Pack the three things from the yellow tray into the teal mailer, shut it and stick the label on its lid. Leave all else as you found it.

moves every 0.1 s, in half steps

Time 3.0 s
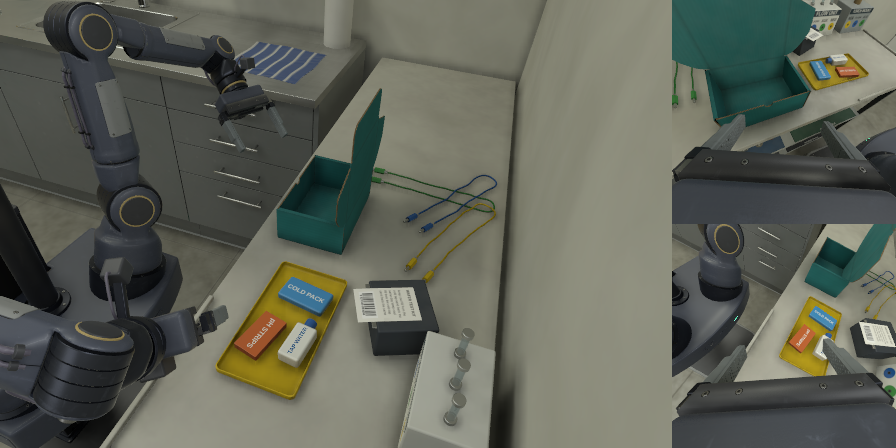C541 R453636348508568573595472516110e373577318 L465640478553562442429496430110e390573455

R498498499 L498498499
R498496499 L498496499
R498488499e500488500 L497488501e500488500
R497476501e500474500 L497476501e500474500
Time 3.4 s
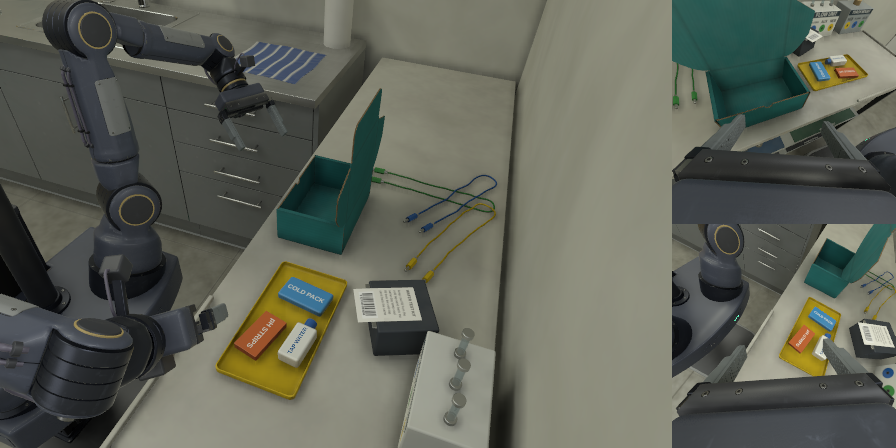C541 R453634348508568573595472516110e373576318 L465638479553562442429495430110e390572455

R497464501e500464500 L497464501e502464501
R498456499e500460500 L498456499e498460499
R498446499e497458501 L498446499e496458498
R497448501e497458501 L498448499e496458498
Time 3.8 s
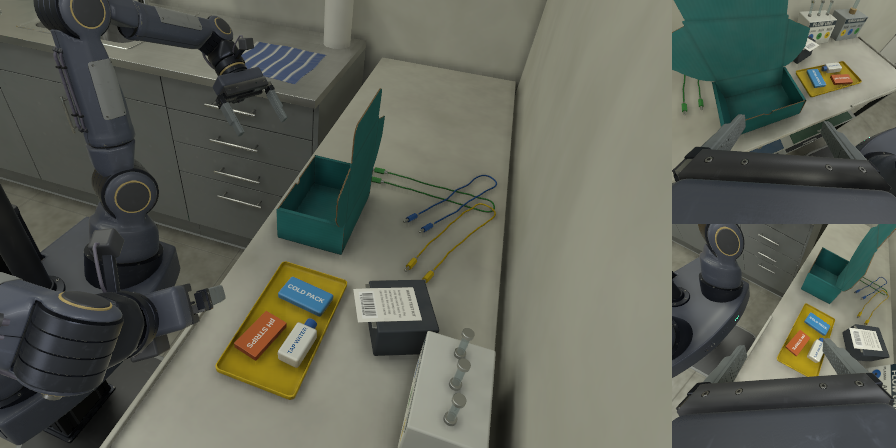C541 R453624348508568573595472516110e373568318 L465628478553562442429495430110e390564455

R497456501e500458500 L497454501e500458500
R498460499e500458500 L497458501e502458501
R498458499e500458500 L498458499e502458501
R498456499e500458500 L498458499e500458500
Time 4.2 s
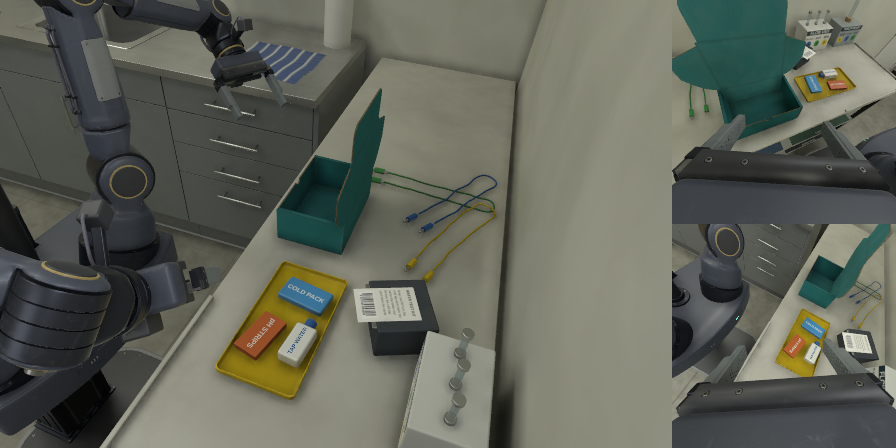C541 R453615348508568573595472516110e373558318 L465618478553562442429495430110e390555455

R497456501e500460500 L498458499e500460500
R497460501e500460500 L498460499e500460500
R498462499e500460500 L497460501e500460500
R498460499e500460500 L497458501e502460501
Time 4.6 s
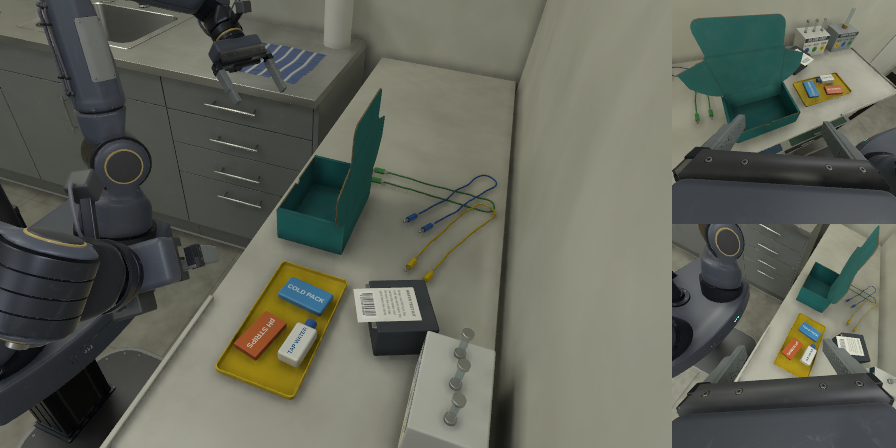C541 R453607348508568573595472516110e373549318 L465611478553562442429495430110e390546455

R498460499e500460500 L498460499e502460501
R498458499e500458500 L498458499e500458500
R498460499e500458500 L498460499e500458500
R497458501e500458500 L497458501e500458500
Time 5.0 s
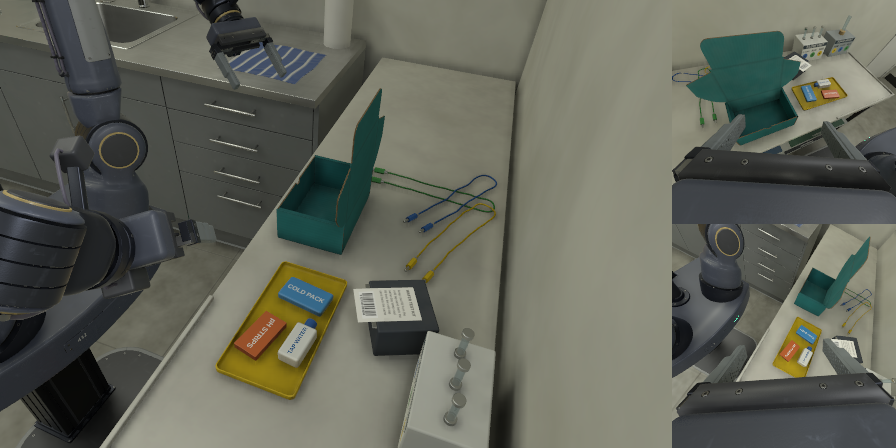C541 R453598348508568573595472516110e373541318 L465602478553562442429495430110e390537455

R497458501e500458500 L497458501e500458500
R497464501e501458498 L498462499e502458501
R498476499e503464499 L498474499e505464503
R498488499e502480501 L498488499e504480502
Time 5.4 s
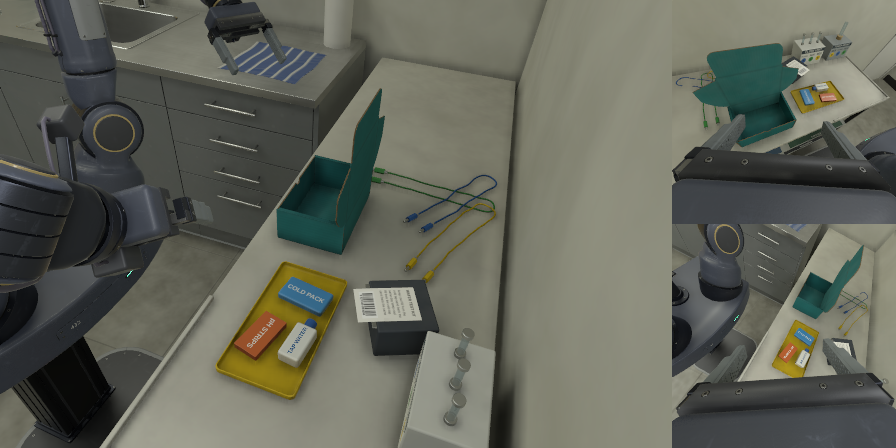C541 R453591348508568573595472516110e373532318 L465594478553562442429495430110e390528455

hold
hold
L497496501
hold
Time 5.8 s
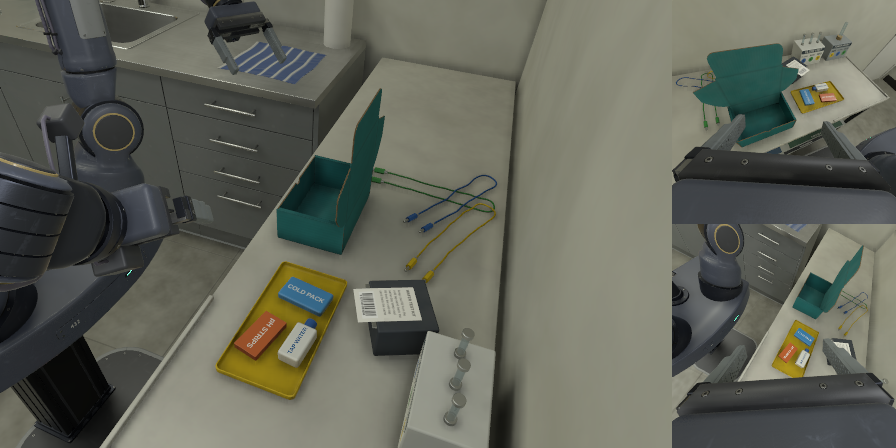C541 R453591348508568573595472516110e373531318 L465594478553562442429495430110e391527455

hold
L508510493
L524530481496500503500
L540552469494502503500
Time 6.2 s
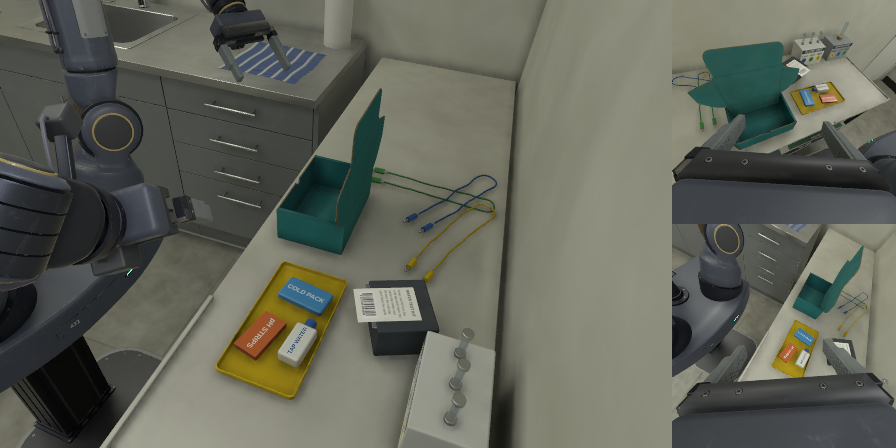C541 R453591348508568573595472516110e373531318 L469599476552562441428493430110e392528456

L552568460493502505500
L556574456494500506500
L558576452494500506464
L556578448496500507500
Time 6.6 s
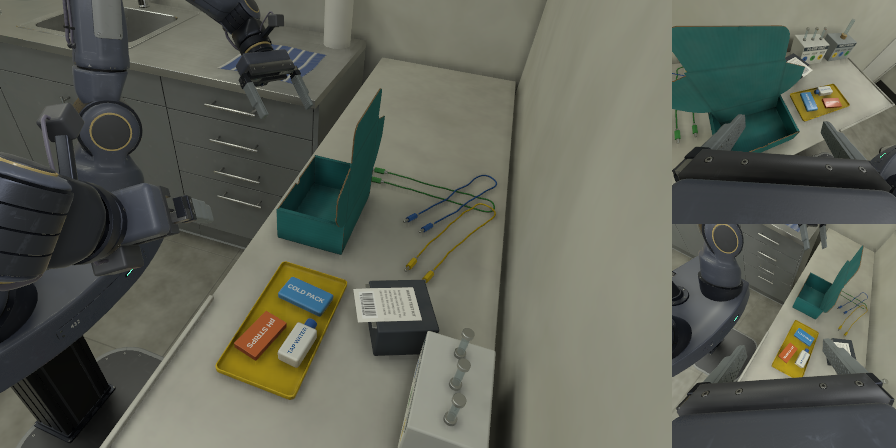C541 R453591348508568573595472516110e373531318 L482615466548561437428487432110e403530465

L552578446496498507500
L548576442498498508500
L542574436500498509500
L530570425501496510500
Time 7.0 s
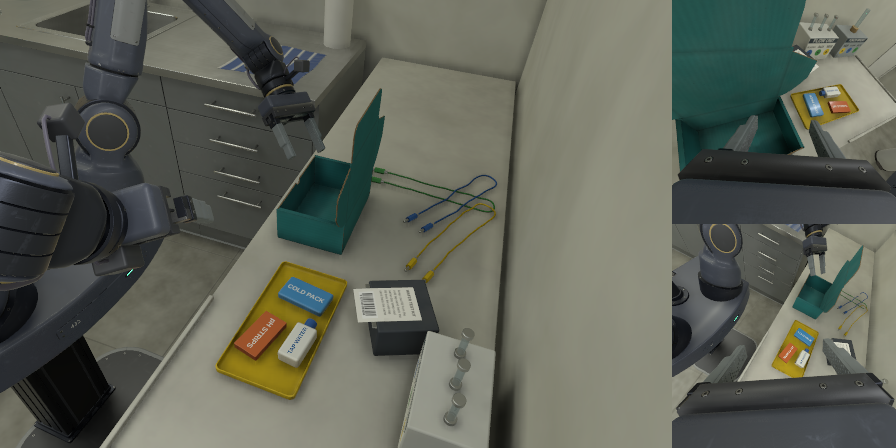C541 R453591348508568573595472516110e373531318 L491630454545563437430481431074e417534471

L517562416503494511500
L501552407506494510500
L488540400510494510500
L480530398512492511500
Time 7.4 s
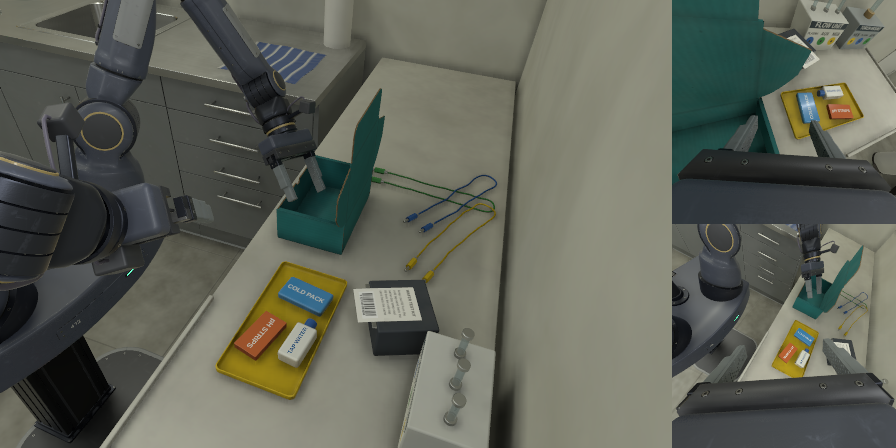C541 R453591348508568573595472516110e373531318 L493643435542569441434479428074e425537471

L479522397515490510500
L483522402518488510500
L492528402522488510500
L505538407525486509500
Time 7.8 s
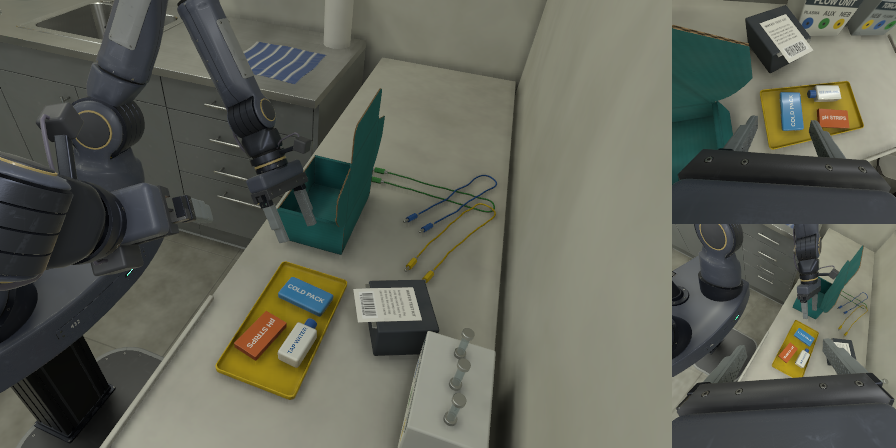C541 R453591348508568573595472516110e373531318 L490650410540581457443485419074e431537465

L517548414526484507500e592536452
L519554435527484505500
L517550464525486504500
L512532486515492501500
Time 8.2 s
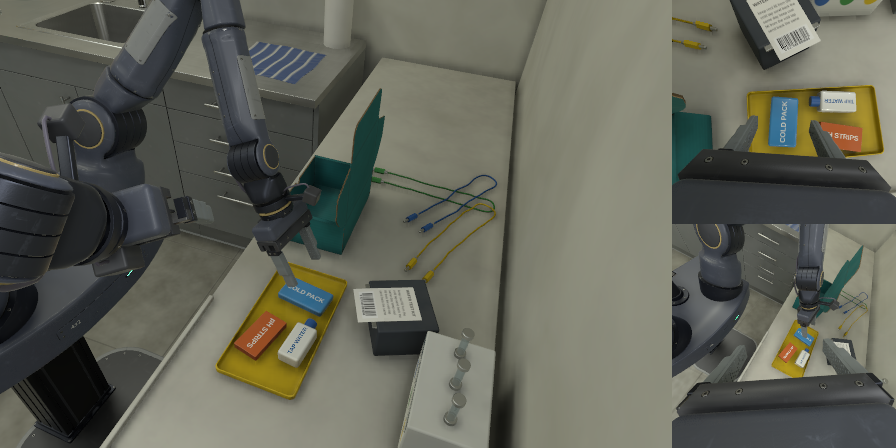C541 R453591348508568573595472516110e373531318 L494661397540589477453499412074e449545453

L504512497507496499500
hold
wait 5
L497498501
hold
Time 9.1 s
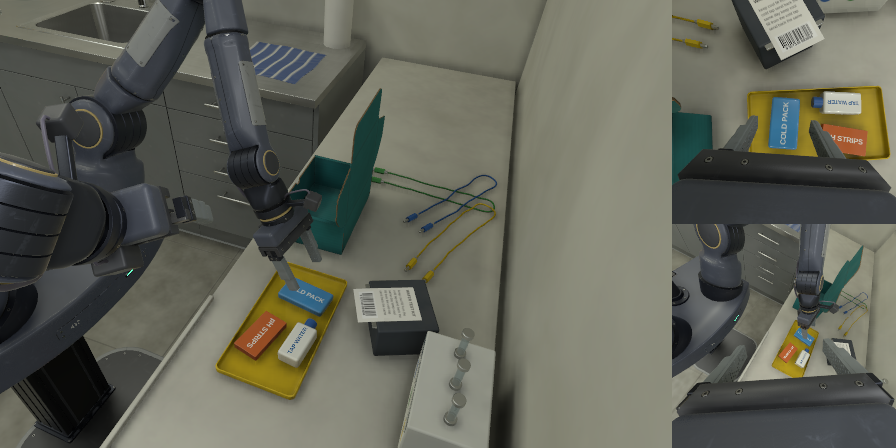C541 R453591348508568573595472516110e373531318 L494662397540589479454501411074e451546451

hold
L502516496
L507534492
L508544493
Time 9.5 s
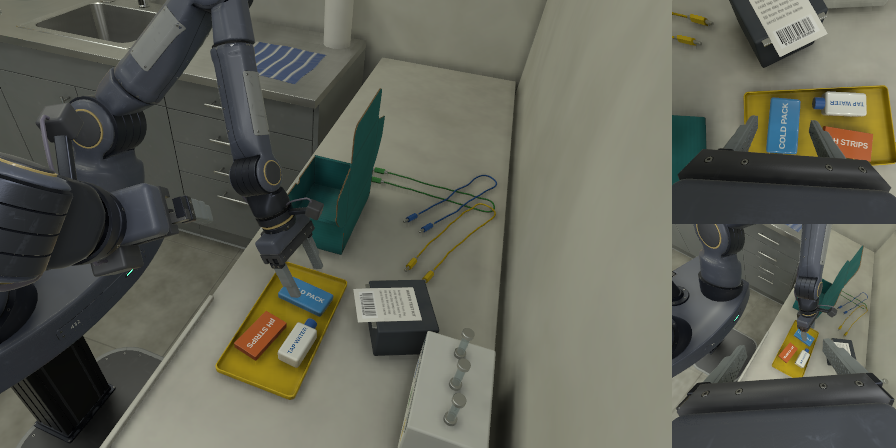C541 R453591348508568573595472516110e373531318 L495665396540589479454501411074e454549450

L507542495
L506538497
L506532497
R497498501 L504526497
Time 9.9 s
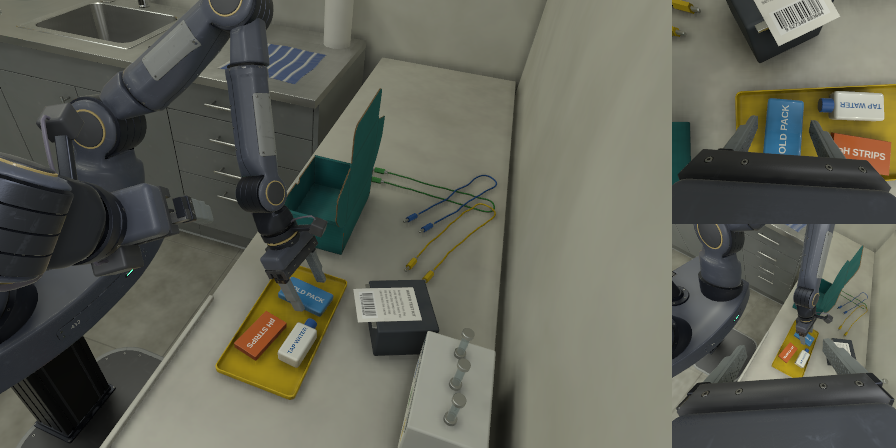C541 R453591348508568573595472516110e373531318 L497675395540589479454500411074e461556449

L503518499
L500510500
hold
hold
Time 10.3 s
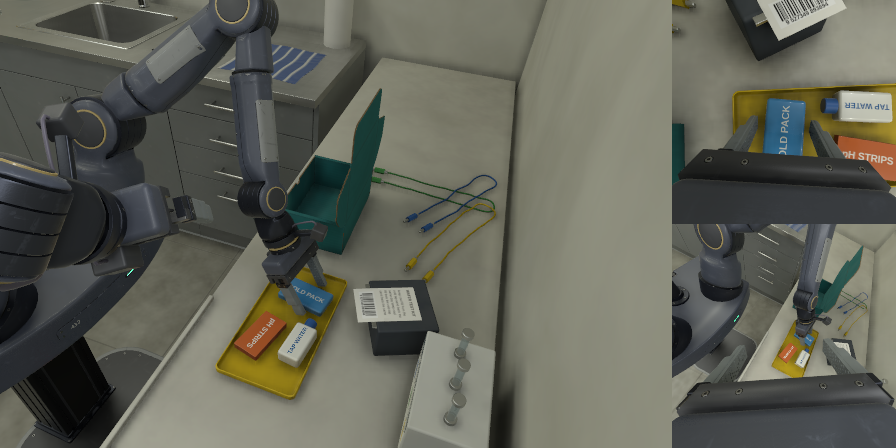C541 R453591348508568573595472516110e373531318 L497677395540589479454501411074e464559449

L498498499498500499497
hold
hold
hold
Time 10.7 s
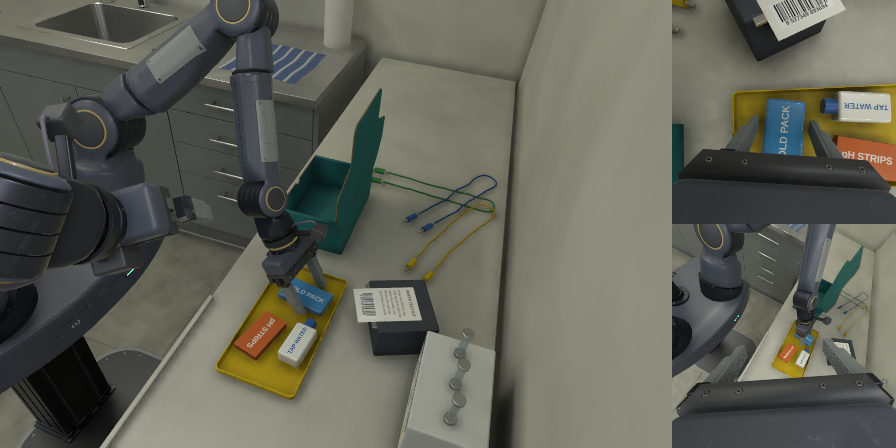C541 R453591348508568573595472516110e373531318 L498677395541589479454500411071e464559450

L497498501500500500497
hold
L497500501500500500497
hold
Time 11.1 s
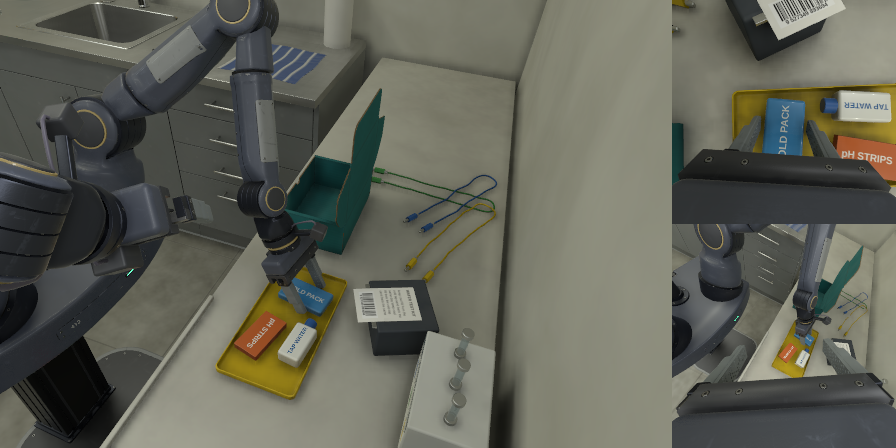C541 R453591348508568573595472516110e373531318 L497677395540589479454500411065e464559450

L500498500500500500497
hold
L497498501500500500497
hold
